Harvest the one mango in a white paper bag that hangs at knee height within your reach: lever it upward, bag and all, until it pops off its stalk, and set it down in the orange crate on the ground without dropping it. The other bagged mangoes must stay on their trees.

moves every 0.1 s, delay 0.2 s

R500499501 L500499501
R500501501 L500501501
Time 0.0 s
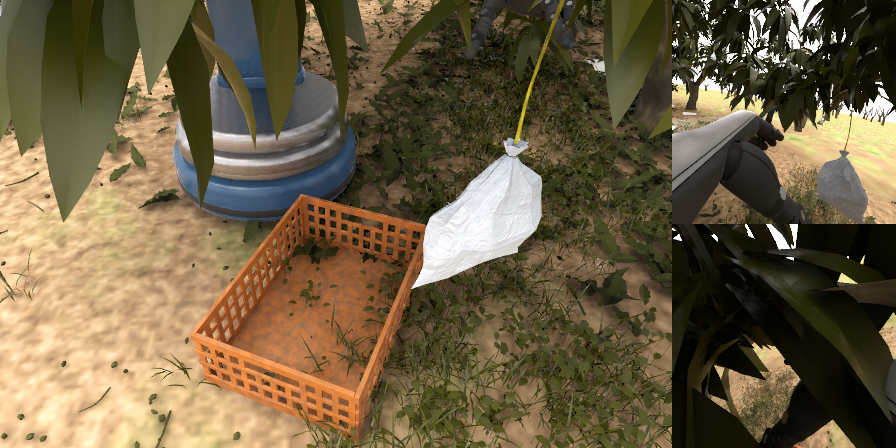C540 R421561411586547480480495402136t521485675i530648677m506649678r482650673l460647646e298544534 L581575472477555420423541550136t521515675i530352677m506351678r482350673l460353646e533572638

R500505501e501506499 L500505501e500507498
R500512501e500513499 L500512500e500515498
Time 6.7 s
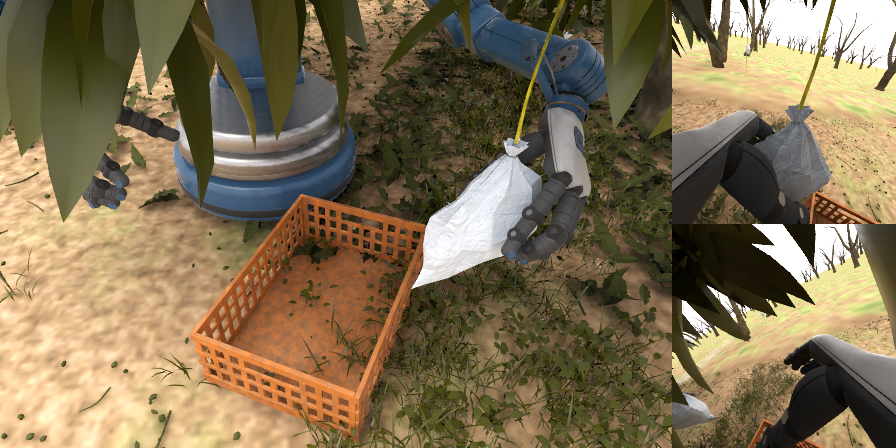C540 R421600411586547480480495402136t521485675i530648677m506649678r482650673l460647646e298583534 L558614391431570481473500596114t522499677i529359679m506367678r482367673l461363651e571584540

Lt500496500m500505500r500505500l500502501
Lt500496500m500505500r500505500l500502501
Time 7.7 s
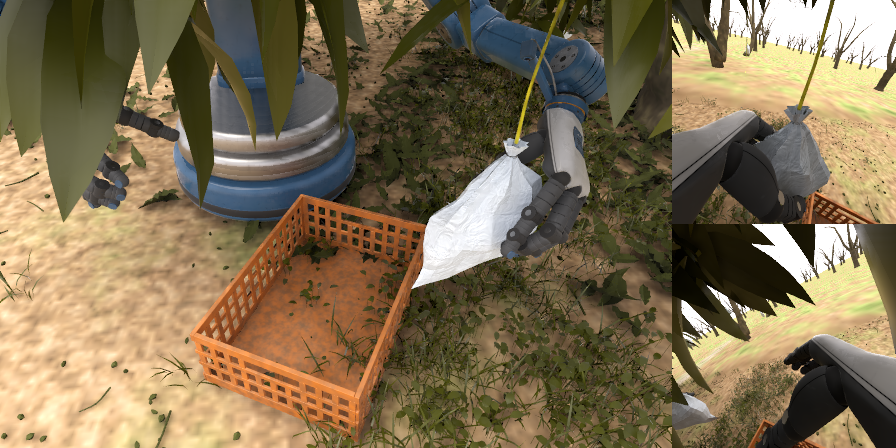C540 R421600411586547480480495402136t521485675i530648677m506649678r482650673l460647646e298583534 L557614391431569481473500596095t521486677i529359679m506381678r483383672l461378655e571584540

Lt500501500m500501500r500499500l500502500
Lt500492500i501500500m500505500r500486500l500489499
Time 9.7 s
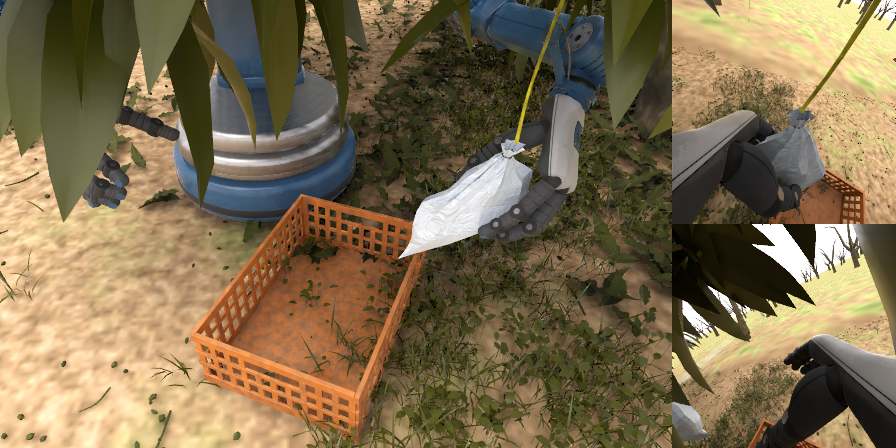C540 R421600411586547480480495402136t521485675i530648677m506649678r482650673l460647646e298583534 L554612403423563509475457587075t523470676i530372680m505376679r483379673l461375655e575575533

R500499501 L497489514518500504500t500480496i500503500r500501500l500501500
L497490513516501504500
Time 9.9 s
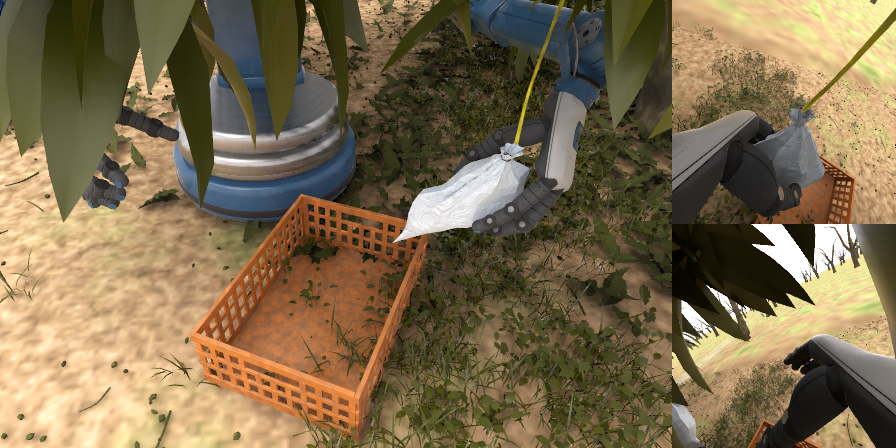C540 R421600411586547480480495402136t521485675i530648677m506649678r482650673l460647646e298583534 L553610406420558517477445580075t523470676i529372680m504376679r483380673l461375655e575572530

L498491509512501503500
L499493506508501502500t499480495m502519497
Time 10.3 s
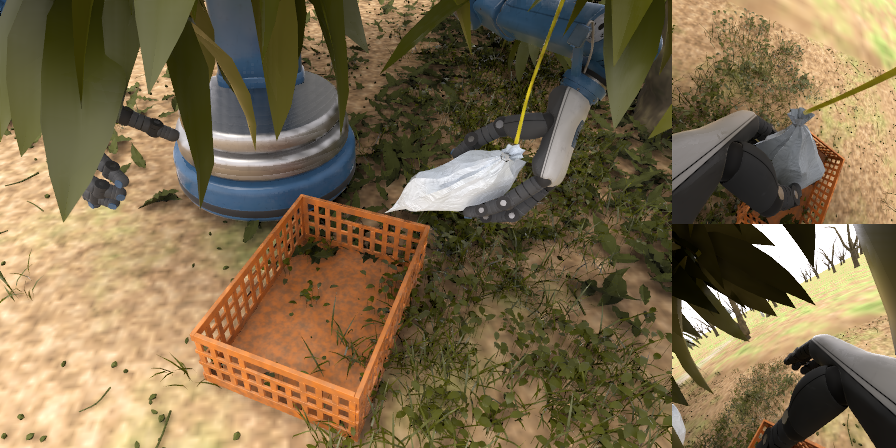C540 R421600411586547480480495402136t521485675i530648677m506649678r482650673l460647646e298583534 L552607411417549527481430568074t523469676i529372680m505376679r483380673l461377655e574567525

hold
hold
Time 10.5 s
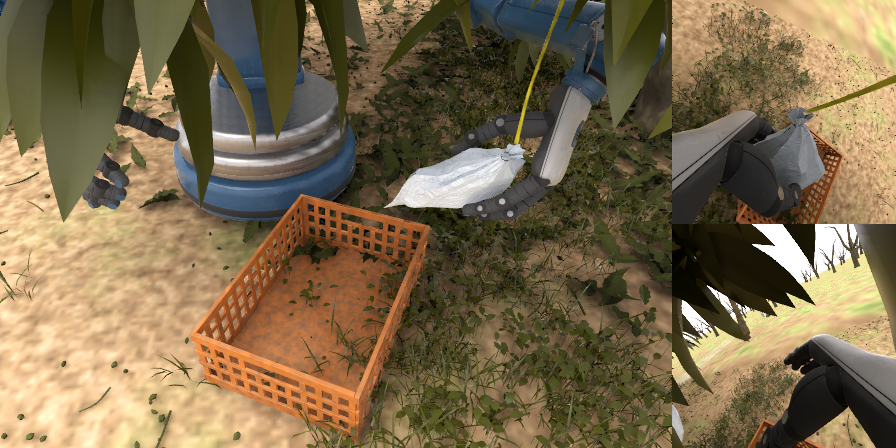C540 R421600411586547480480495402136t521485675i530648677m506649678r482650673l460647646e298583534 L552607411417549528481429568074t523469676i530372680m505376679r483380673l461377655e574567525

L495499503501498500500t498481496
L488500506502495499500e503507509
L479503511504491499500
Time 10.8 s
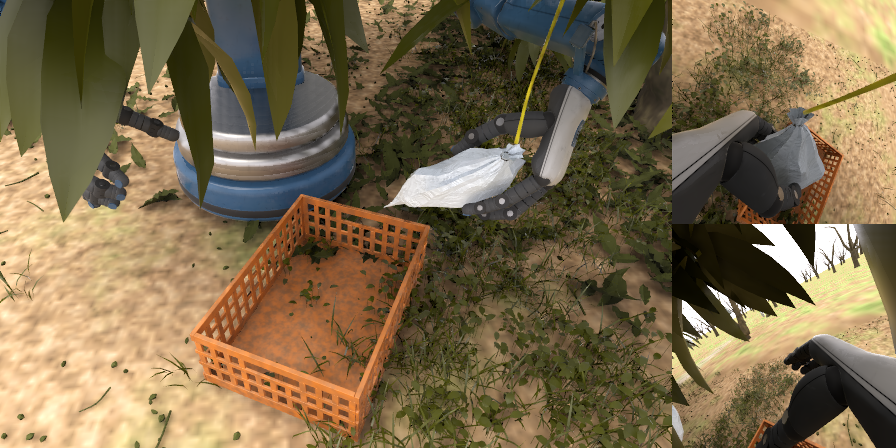C540 R421600411586547480480495402136t521485675i530648677m506649678r482650673l460647646e298583534 L552607411417549528481429568074t523469676i530372680m505376679r483380673l461376655e574568525

L472505514505487500500
L467508517506485500500
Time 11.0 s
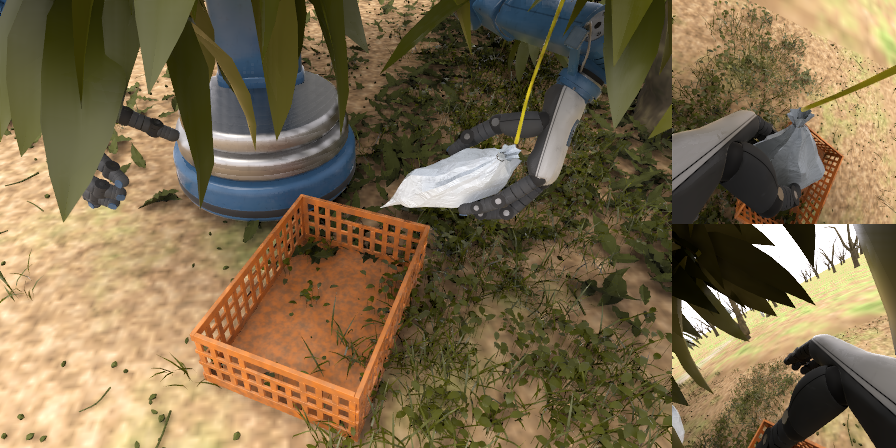C540 R421600411586547480480495402136t521485675i530648677m506649678r482650673l460647646e298583534 L548608412417549525477428565074t522469676i530372680m505376679r483380673l461376655e575571530

L465509518507484500500
L464511518507484501500
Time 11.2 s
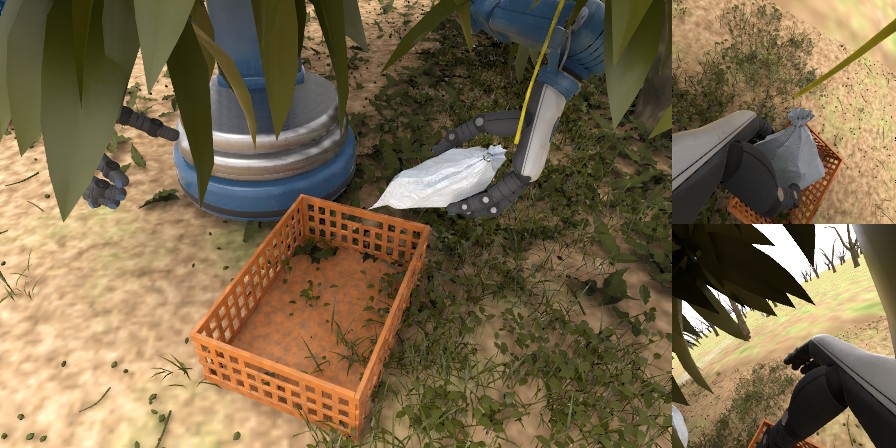C540 R421600411586547480480495402136t521485675i530648677m506649678r482650673l460647646e298583534 L542609415414549518470425559074t522469676i530372680m505376679r483380673l461376655e576576536

L465512517507484501500
L465514518507485502500
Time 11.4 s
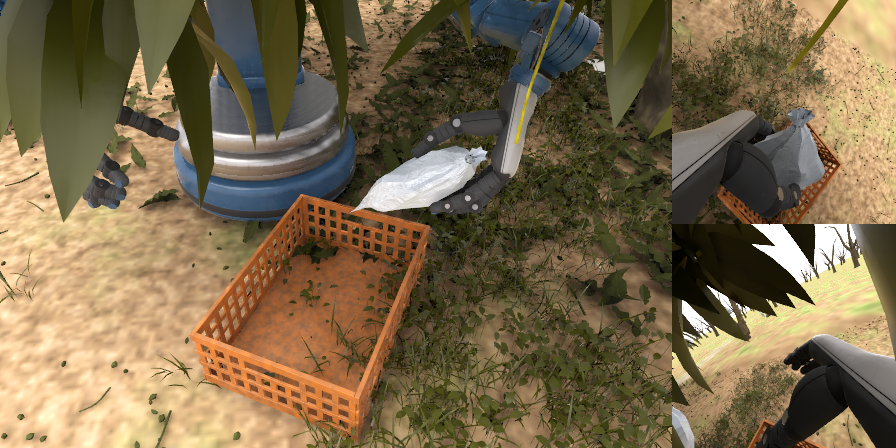C540 R421600411586547480480495402136t521485675i530648677m506649678r482650673l460647646e298583534 L534612418413548509462423551074t522469676i530372680m505376679r483380673l461376655e576581542

L465516517507485502500
L466518517507485502500
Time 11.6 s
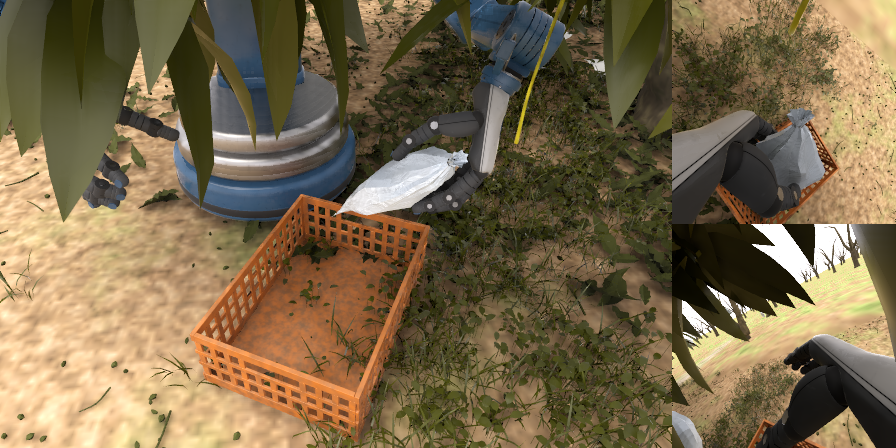C540 R421600411586547480480495402136t521485675i530648677m506649678r482650673l460647646e298583534 L526615421412548501457420542074t522469676i530372680m505376679r483380673l461376655e574585547

L467519517507485502500
L469521516507485503500
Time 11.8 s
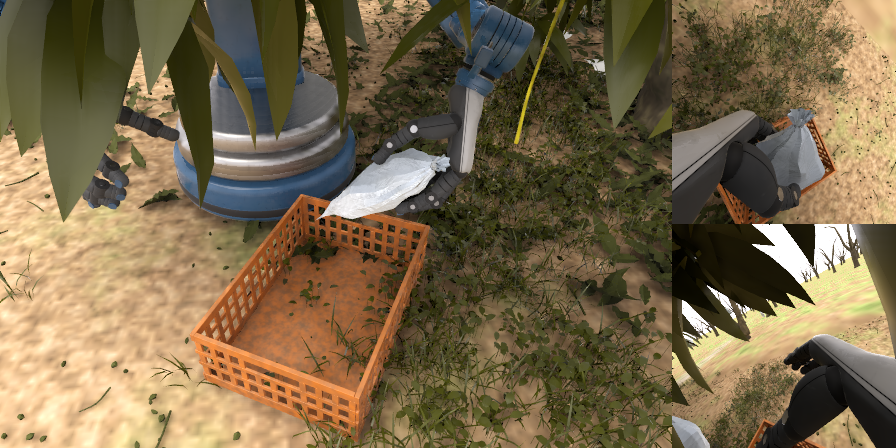C540 R421600411586547480480495402136t521485675i530648677m506649678r482650673l460647646e298583534 L519619424412547493454418533074t522469676i530372680m505376679r483380673l461376655e572590551

L469522516507485503500
L471524515507484503500
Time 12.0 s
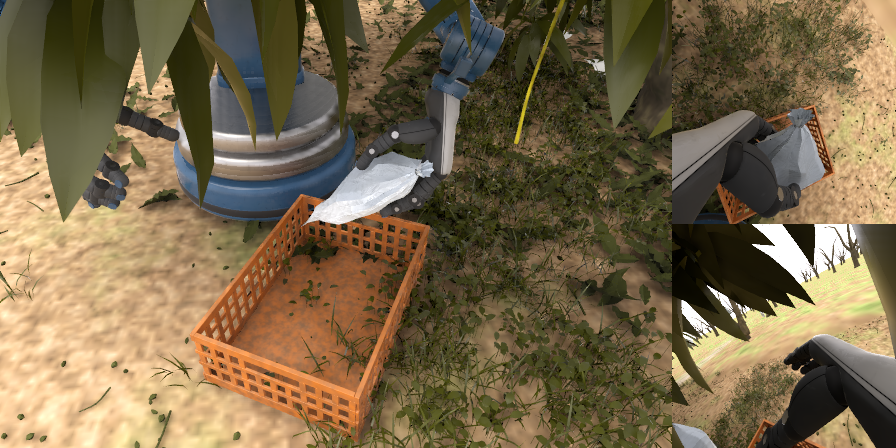C540 R421600411586547480480495402136t521485675i530648677m506649678r482650673l460647646e298583534 L512623427413546485452416523074t522469676i530372680m505376679r483380673l461376655e569594555

L472526514507485503500
L474528514507485504500
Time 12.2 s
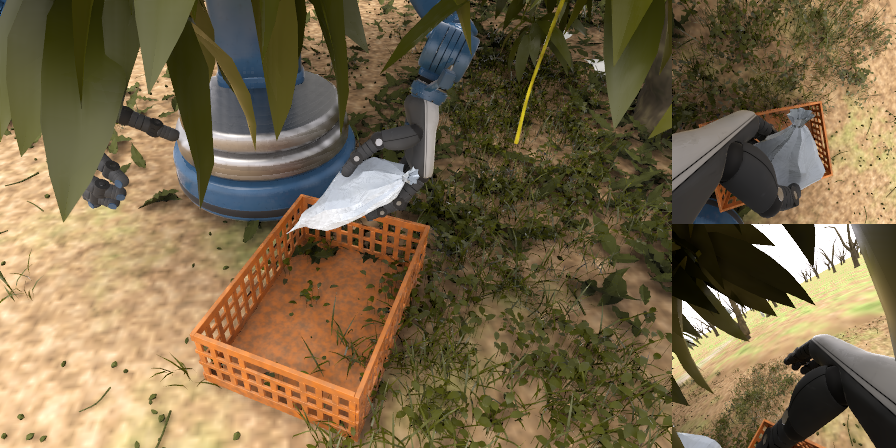C540 R421600411586547480480495402136t521485675i530648677m506649678r482650673l460647646e298583534 L505628430414545477451414513074t522469676i530372680m505376679r483380673l461376655e565599558

L476529513507485504500e479518515
L478531512506484504500e479517515
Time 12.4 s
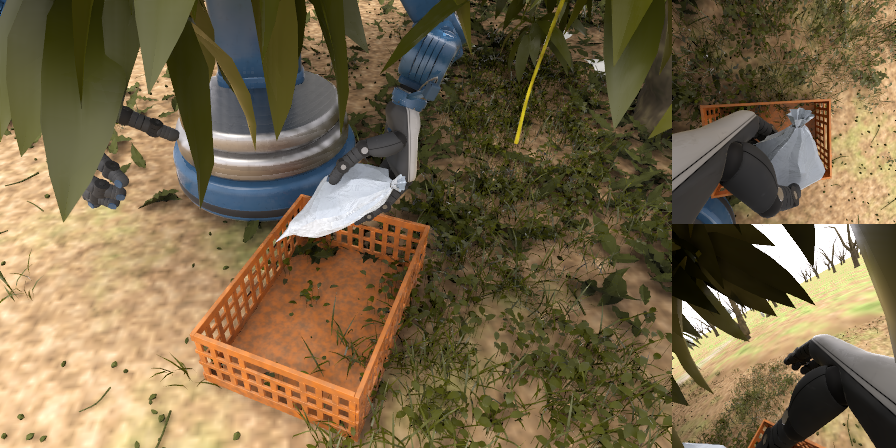C540 R421600411586547480480495402136t521485675i530648677m506649678r482650673l460647646e298583534 L500635432416544469453412503074t522469676i530372680m505376679r483380673l461376655e560603562

L481533510506484504500
L483535510506484504500
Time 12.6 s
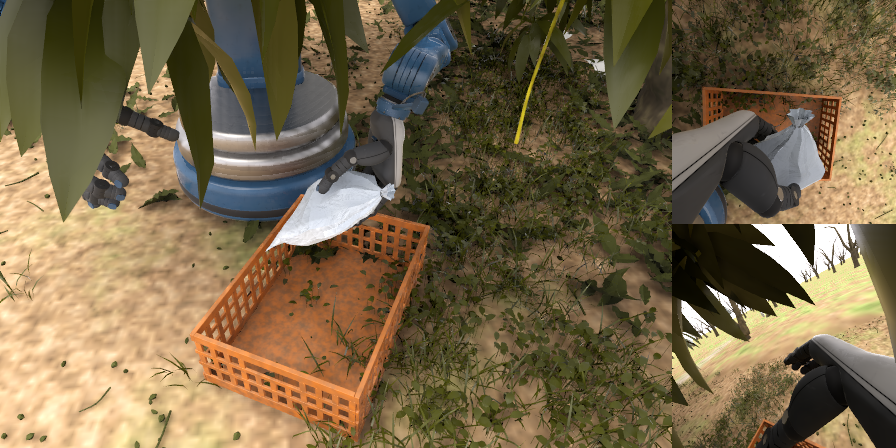C540 R421600411586547480480495402136t521485675i530648677m506649678r482650673l460647646e298583534 L495641434419543461456411493074t522469676i530372680m505376679r483380673l461376655e556607565

L487536508506485504500
L491536506504491503500
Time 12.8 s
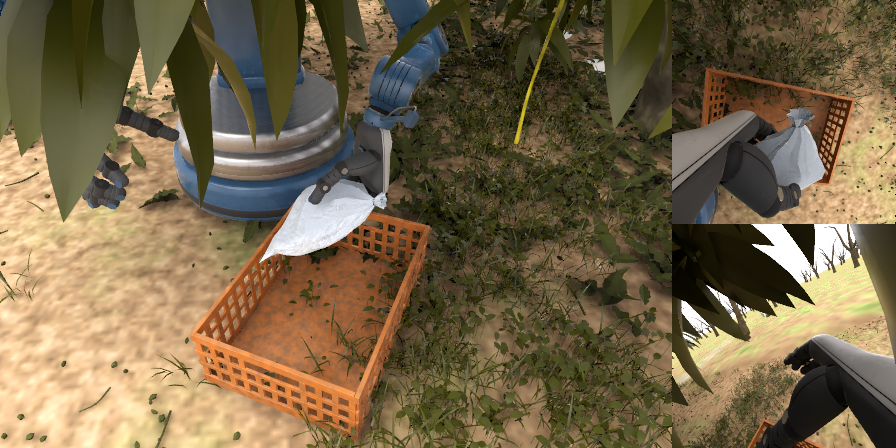C540 R421600411586547480480495402136t521485675i530648677m506649678r482650673l460647646e298583534 L491649435422542453460410484074t522469676i530372680m505376679r483380673l461376655e550611569

L494535504501496501500
L497526502
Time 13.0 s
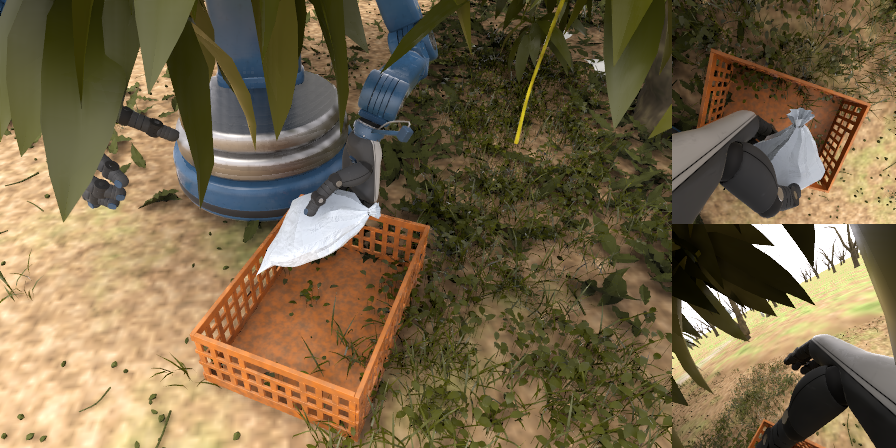C540 R421600411586547480480495402136t521485675i530648677m506649678r482650673l460647646e298583534 L488657436426542447465409476074t522469676i530372680m505376679r483380673l461376655e545613572

L499516502
L501505500
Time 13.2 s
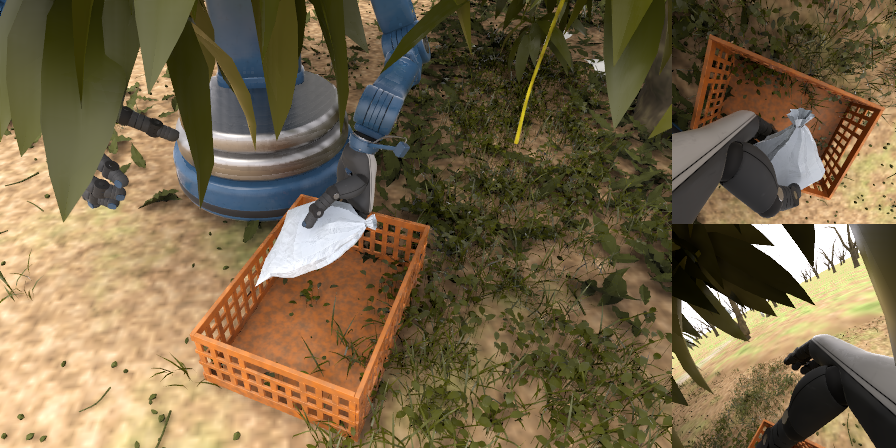C540 R421600411586547480480495402136t521485675i530648677m506649678r482650673l460647646e298583534 L487665437427542446466409475074t522469676i530372680m505376679r483380673l461376655e543615573

hold
hold
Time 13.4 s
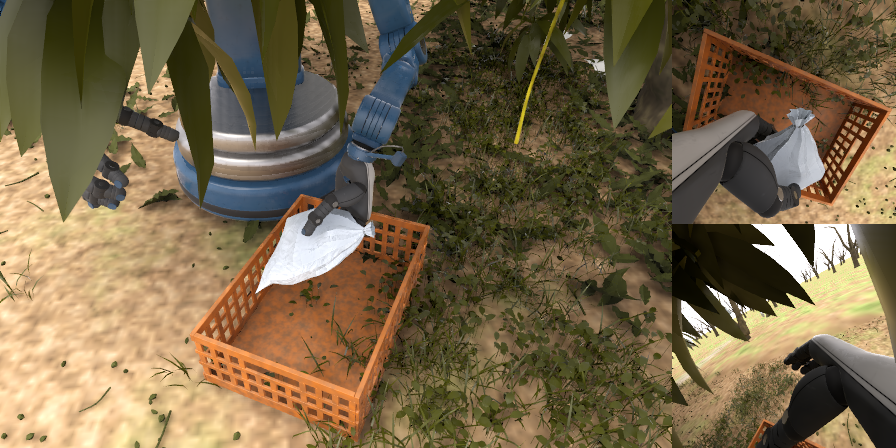C540 R421600411586547480480495402136t521485675i530648677m506649678r482650673l460647646e298583534 L487668437427542446466409475074t522469676i530372680m505376679r483380673l461376655e543615573

hold
L500505500
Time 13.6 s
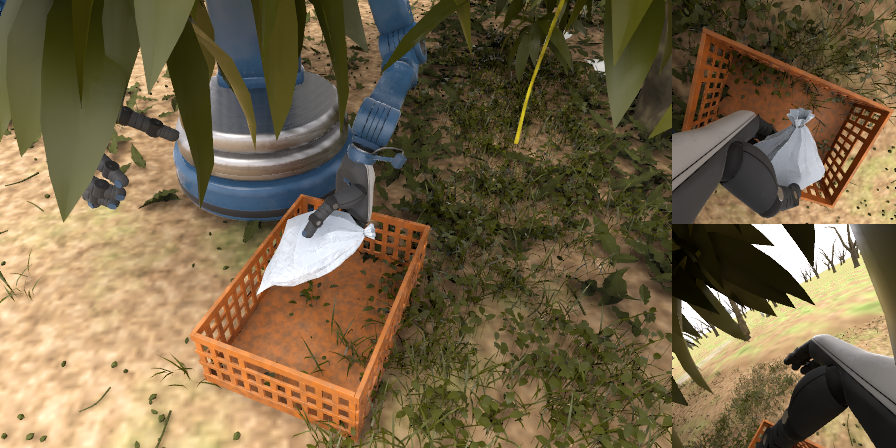C540 R421600411586547480480495402136t521485675i530648677m506649678r482650673l460647646e298583534 L487668437427542446466409475074t522469676i530372680m505376679r483380673l461376655e543615573

L500515501t498480496i499503500m503519497r499502500e498501498
L500531501501500500500e495502498
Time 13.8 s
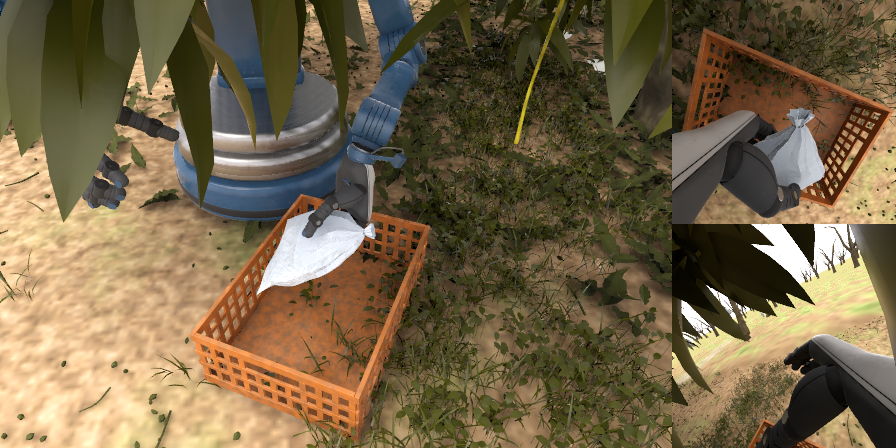C540 R421600411586547480480495402136t521485675i530648677m506649678r482650673l460647646e298583534 L487668437427542446466409475074t522469676i530372680m505376679r483380673l461376655e543615573

L501543501e491503498
L501550501e487504497
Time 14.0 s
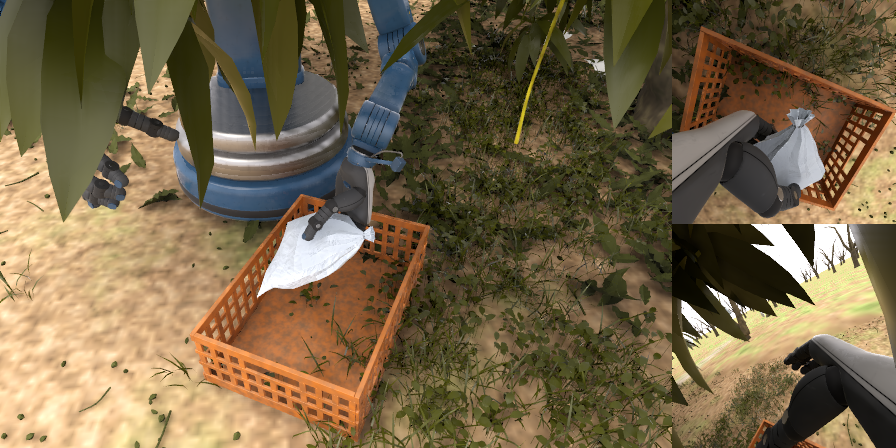C540 R421600411586547480480495402136t521485675i530648677m506649678r482650673l460647646e298583534 L487673437427542446466409475074t521470676i529372680m506376679r482380673l461376655e542615573

L502552501e486504495
L501550501e485503493
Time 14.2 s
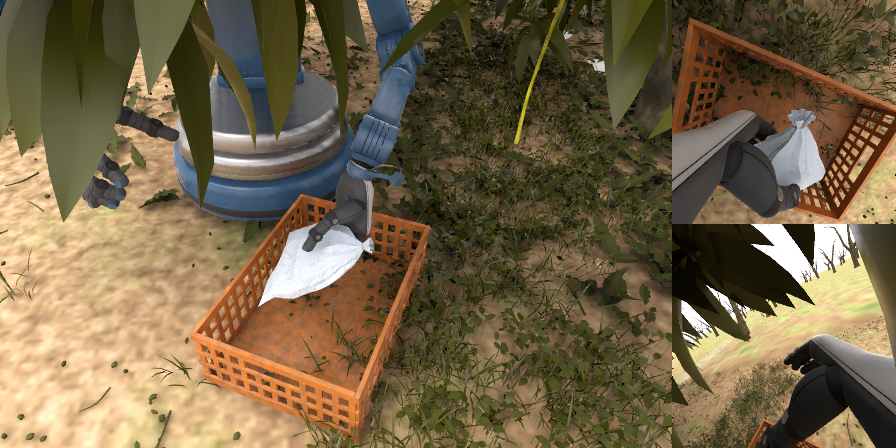C540 R421600411586547480480495402136t521485675i530648677m506649678r482650673l460647646e298583534 L487683437427542447466409475074t521470676i529373680m507376679r482380673l461376655e539616572

L501547502e485502491
L501538502e487502491
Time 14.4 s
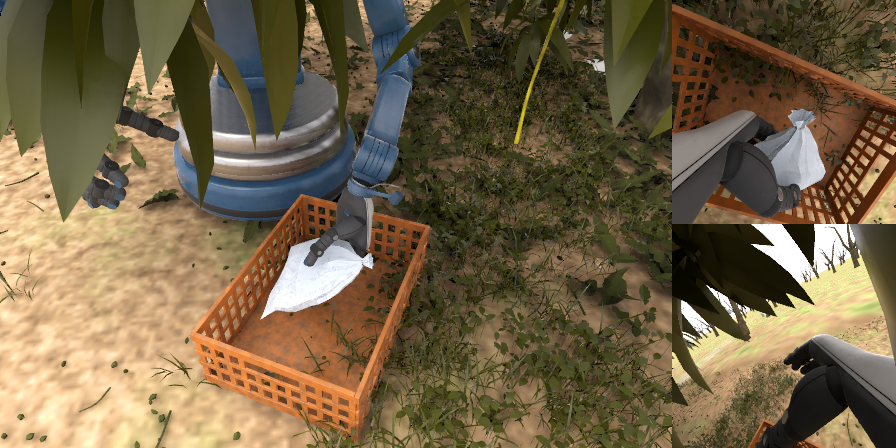C540 R421600411586547480480495402136t521485675i530648677m506649678r482650673l460647646e298583534 L487695437426542447466409475074t521470676i529373680m507376679r482380673l461376655e536617570

L501528501e489501492
L502519500e492500492
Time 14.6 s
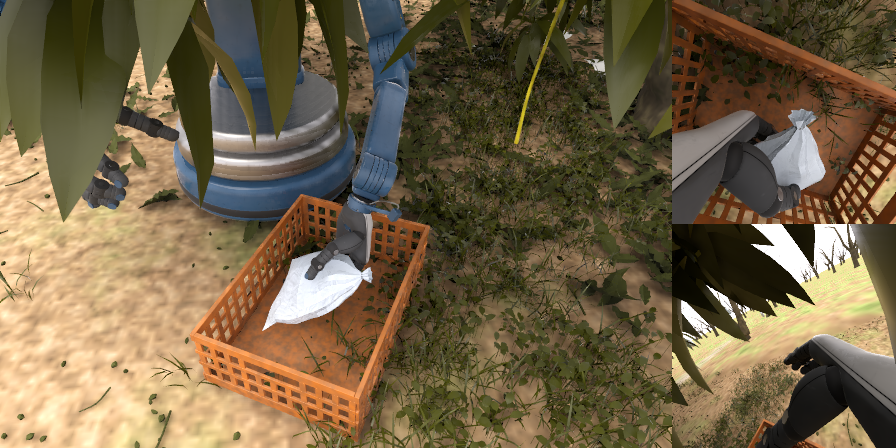C540 R421600411586547480480495402136t521485675i530648677m506649678r482650673l460647646e298583534 L487705437426542447466409475074t521470676i529373680m507376679r482380673l461376655e533617569

L501514500e493500493
L500510501e495500495
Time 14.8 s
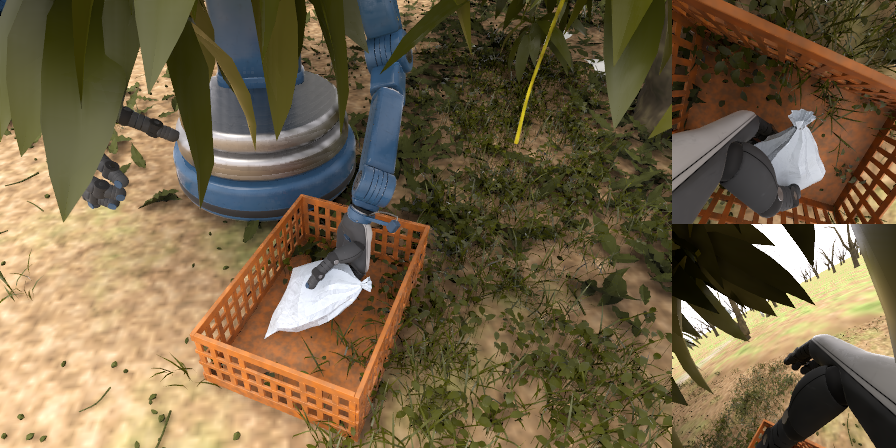C540 R421600411586547480480495402136t521485675i530648677m506649678r482650673l460647646e298583534 L487710437427542447466409475074t521470676i529373680m507376679r482380673l461376655e532617567

L500507501
L501505502
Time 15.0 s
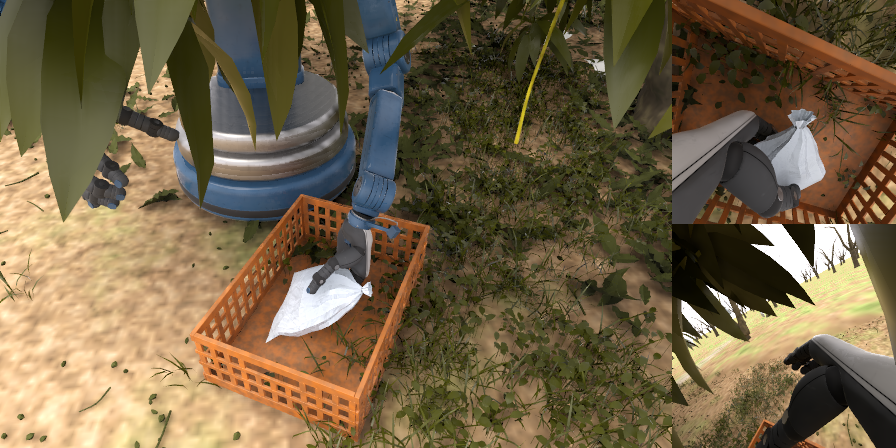C540 R421600411586547480480495402136t521485675i530648677m506649678r482650673l460647646e298583534 L487713437427541446467409475074t521470676i529373680m507376679r482380673l461376655e531617566

hold
hold
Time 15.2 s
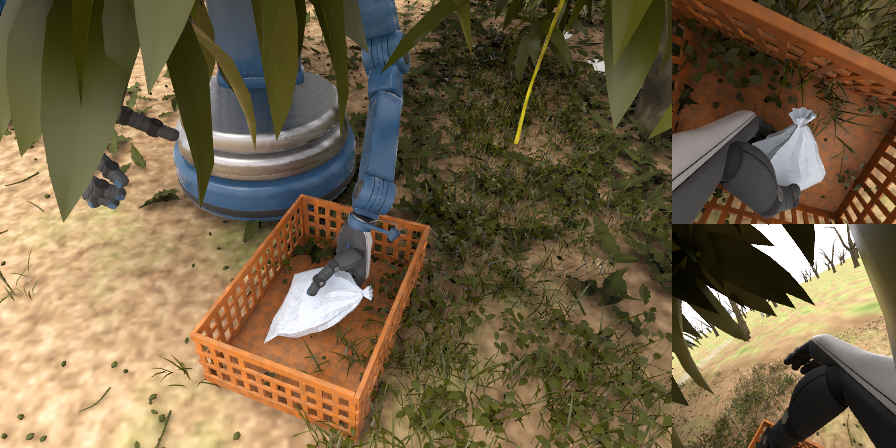C540 R421600411586547480480495402136t521485675i530648677m506649678r482650673l460647646e298583534 L487714437427541446467409476074t521470676i529373680m507376679r482380673l461376655e531617566

hold
Lt500490498i500501500m500510499r500501500
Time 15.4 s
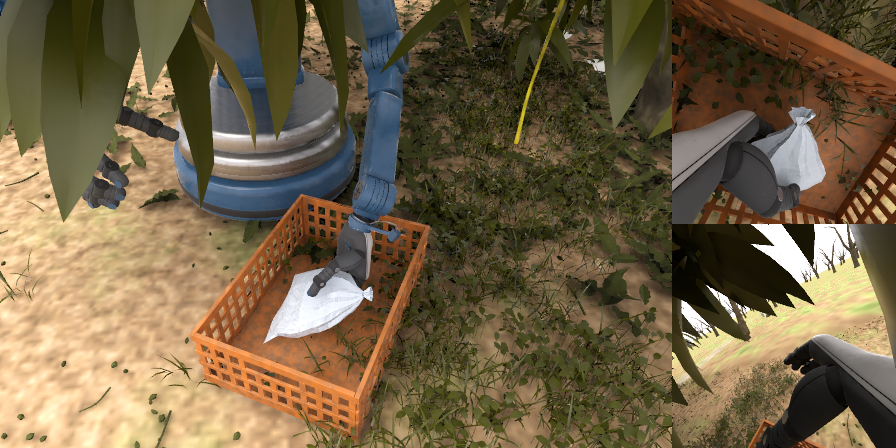C540 R421600411586547480480495402136t521485675i530648677m506649678r482650673l460647646e298583534 L487715437427541446468409476074t521469676i529373680m507376679r482380673l461376655e531617566

L499499500t500499500i500499500m500501500r500501500
L499499500501500498500t500501500m500499500r500499500l500499500
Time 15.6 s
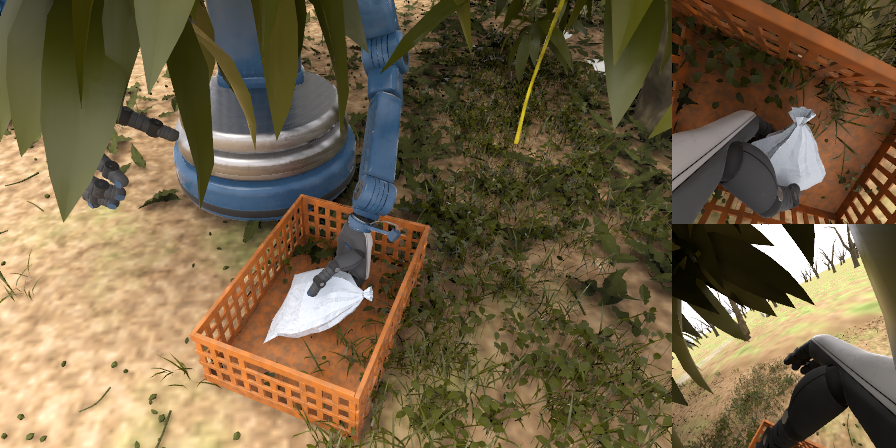C540 R421600411586547480480495402136t521485675i530648677m506649678r482650673l460647646e298583534 L487715437427541446468409475074t521470676i529373680m507375680r482380673l461376655e531617566

L500497499i500499500
L502495501t499501500i500499500m501500500r500499500l500498500
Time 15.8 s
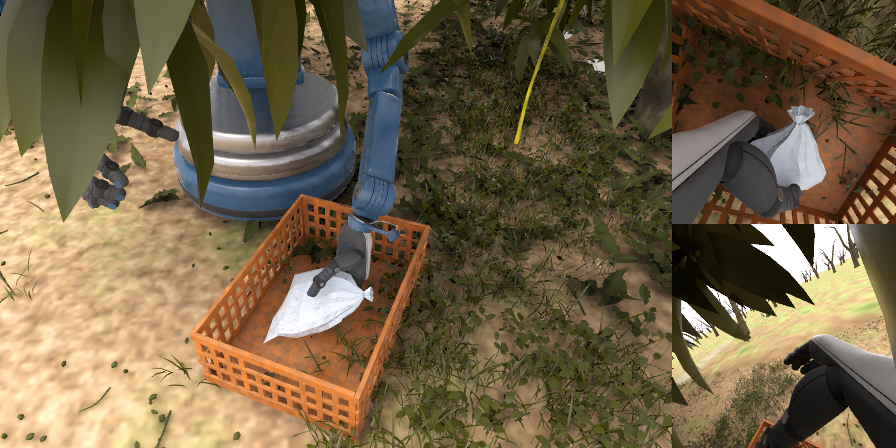C540 R421600411586547480480495402136t521485675i530648677m506649678r482650673l460647646e298583534 L487715437427541446467409475077t522471676i529372680m507373680r482379673l461376655e530618566

L506493504r500499500l500498500
L512489508t499505500i500495500m500497499r500495500l500496499
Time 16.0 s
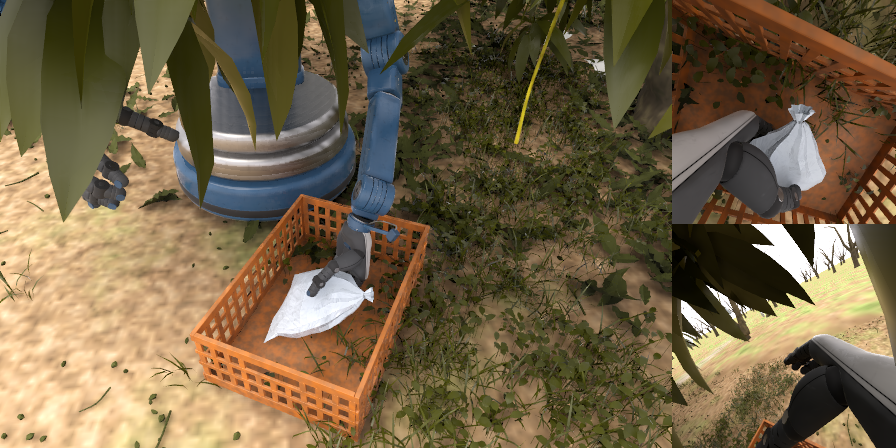C540 R421600411586547480480495402136t521485675i530648677m506649678r482650673l460647646e298583534 L488714437427542446466409475079t522472676i529371680m507372680r482378673l461375655e531618567

L516483511t499516501i500491500m499493499r500492500l500494498
L518473513t500524501i500487498m499490498r501490500l500491497
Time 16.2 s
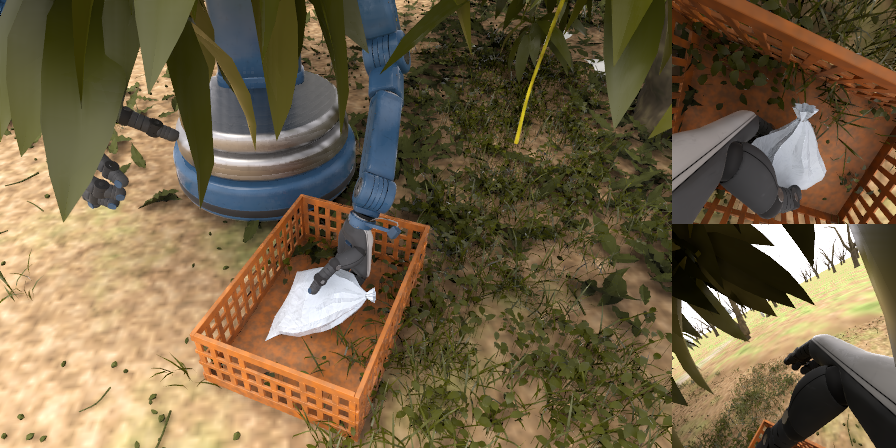C540 R421600411586547480480495402136t521485675i530648677m506649678r482650673l460647646e298583534 L490713439428543446466410474082t521473676i529368680m507370680r481377673l461373655e533617569

L518464514t501525500i501486496m499487498r501490500l499491496
L514454511t501520500i501488496r500489500l499491496e526494518
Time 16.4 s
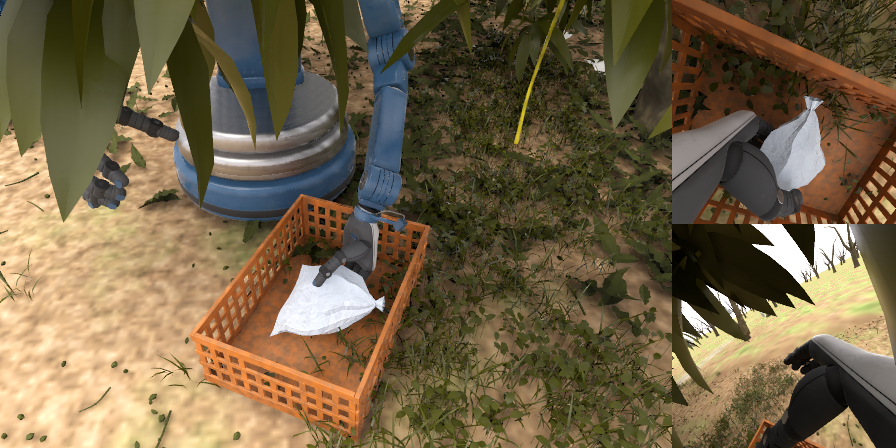C540 R421600411586547480480495402136t521485675i530648677m506649678r482650673l460647646e298583534 L494708442428543446466410474104t520487677i529358679m506365679r482370673l461368653e537617574

L510448507t500515500i501491497m499491500r500489500l499491496e525492514
L506445504t500512499i501495498m500495500r500489500l500491496e521492509
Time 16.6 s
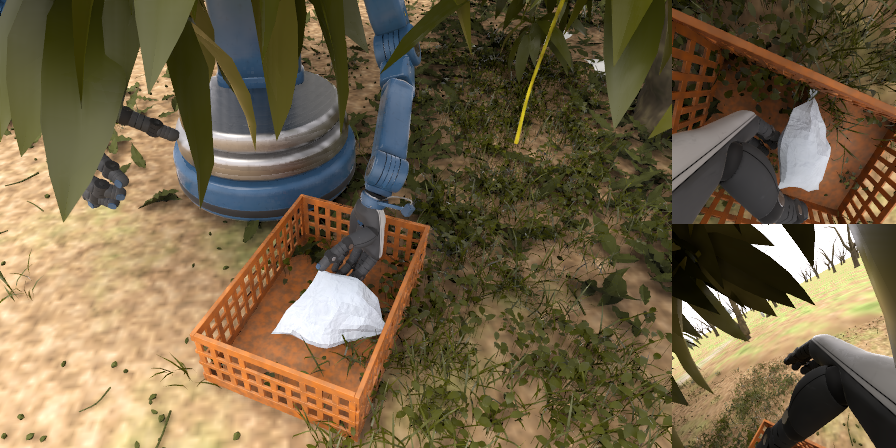C540 R421600411586547480480495402136t521485675i530648677m506649678r482650673l460647646e298583534 L497698445428543446465410474126t521501677i529352677m506356677r482363673l461365652e542616579

L502444502t500509498r500491500l500492496
L500444500i500502500m500499500
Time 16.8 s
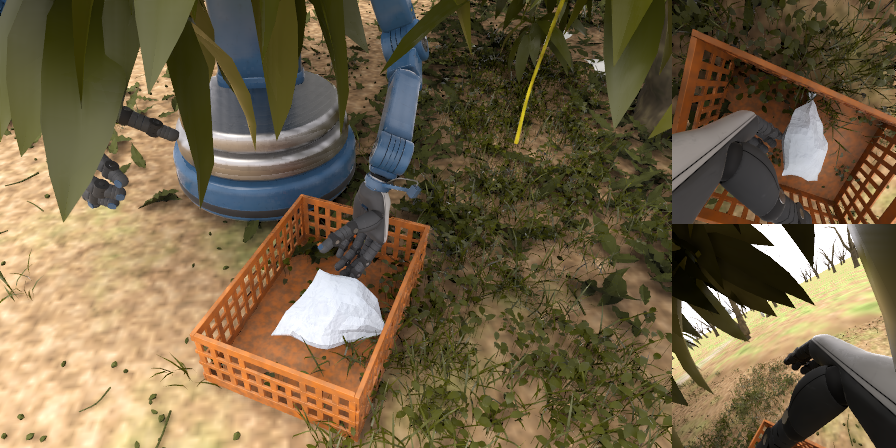C540 R421600411586547480480495402136t521485675i530648677m506649678r482650673l460647646e298583534 L499687446428544446465410474136t521510677i530347675m506352678r482356673l460358649e547614581

L499445500i500503501
L498450500i500503501
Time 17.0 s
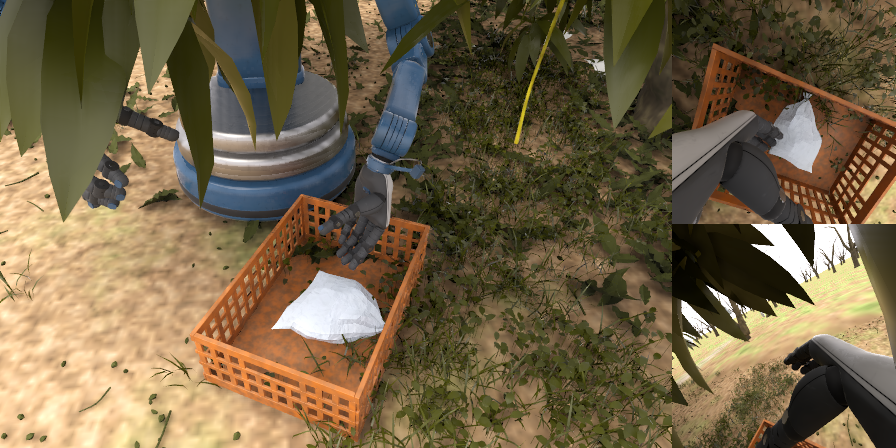C540 R421600411586547480480495402136t521485675i530648677m506649678r482650673l460647646e298583534 L499675446428544446465410474136t521515675i530348675m506351678r482351673l460354646e550613582

L498457499i500502501e511494494
L499469499
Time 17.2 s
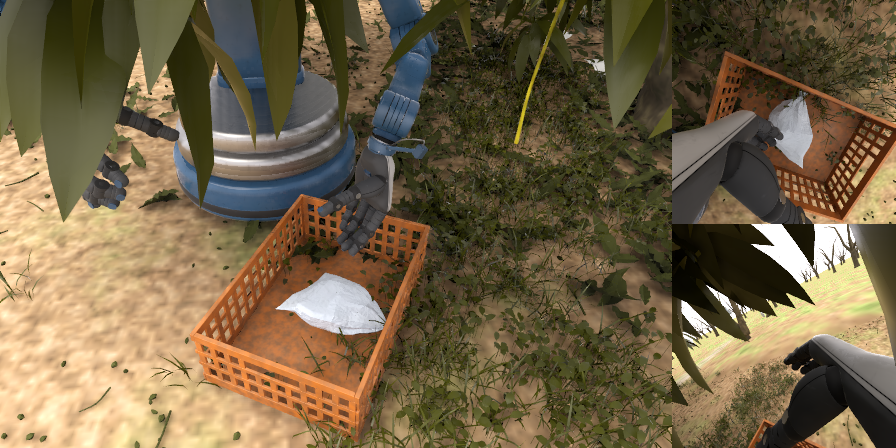C540 R421600411586547480480495402136t521485675i530648677m506649678r482650673l460647646e298583534 L499664446428544446465410474136t521516675i530350676m506351678r482350673l460353646e552612582

L499480499
L499490500
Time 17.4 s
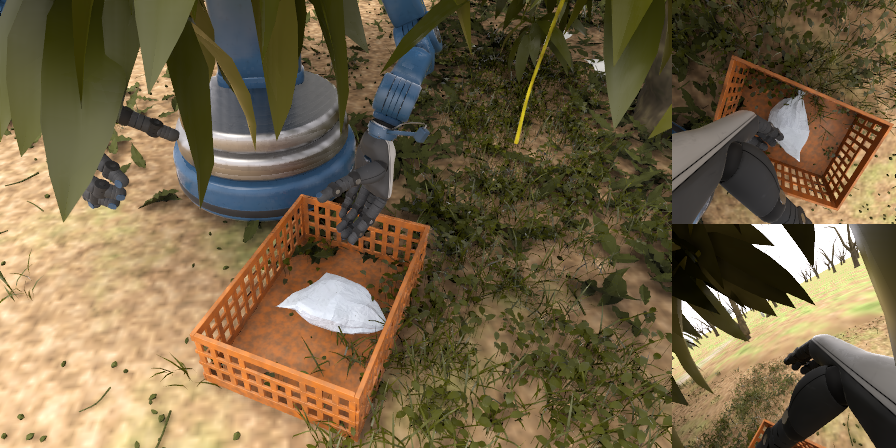C540 R421600411586547480480495402136t521485675i530648677m506649678r482650673l460647646e298583534 L499657446428543446465410474136t521516675i530351677m506351678r482350673l460353646e555611581

hold
hold
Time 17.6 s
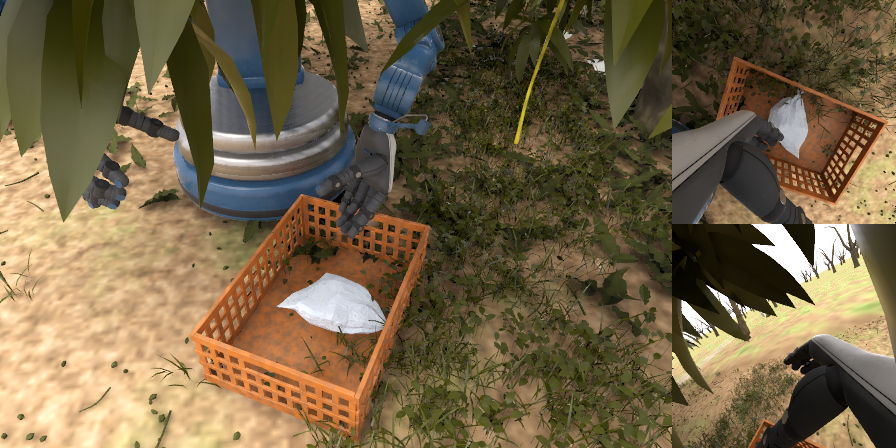C540 R421600411586547480480495402136t521485675i530648677m506649678r482650673l460647646e298583534 L499655446428543446466410474136t521516675i530351677m506351678r482350673l460353646e555610581

hold
L500499500500500500500
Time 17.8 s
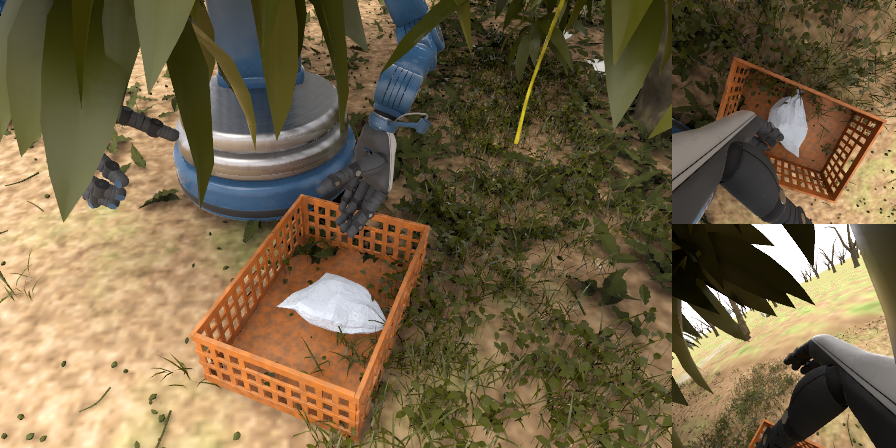C540 R421600411586547480480495402136t521485675i530648677m506649678r482650673l460647646e298583534 L499655446427543446466410474136t521516675i530351677m506351678r482350673l460353646e555610581

hold
hold
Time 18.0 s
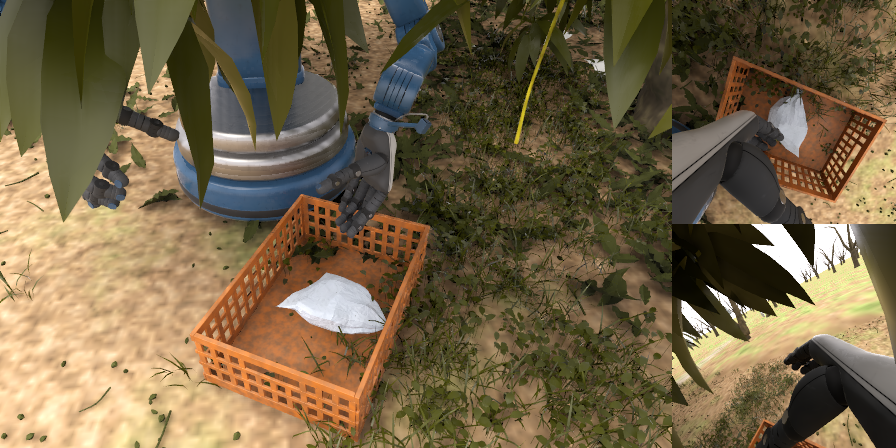C540 R421600411586547480480495402136t521485675i530648677m506649678r482650673l460647646e298583534 L499655446427543446466410474136t521516675i530351677m506351678r482350673l460353646e555610581

hold
hold
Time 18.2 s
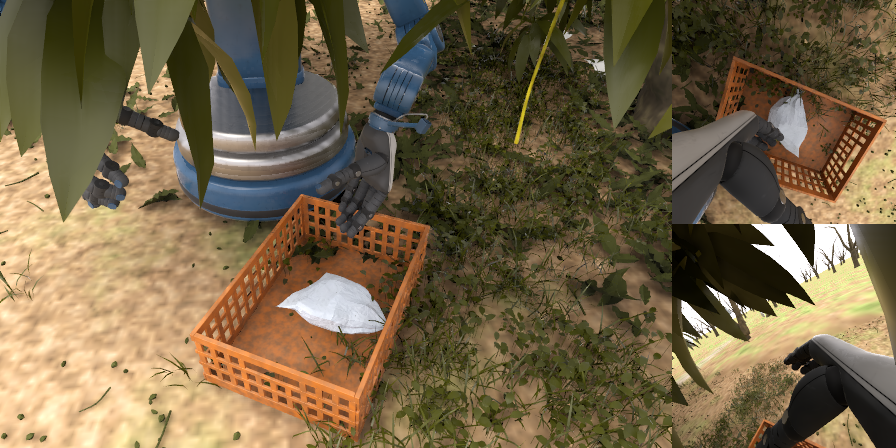C540 R421600411586547480480495402136t521485675i530648677m506649678r482650673l460647646e298583534 L499655446427543446466410474136t521516675i530351677m506351678r482350673l460353646e555610581

hold
hold
